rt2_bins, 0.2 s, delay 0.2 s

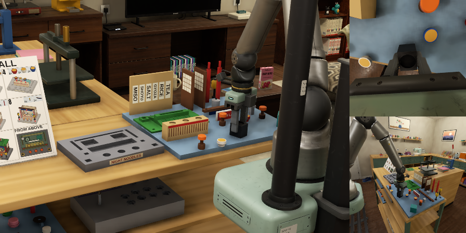R 421 -101 48, 0 0 -100, 32 -95 0, 35. Base. Camera -898 950 701, 80 -49 -35, -51 -86 4

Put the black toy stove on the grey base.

0 138 159 149 128 126 104 198 128 128 128
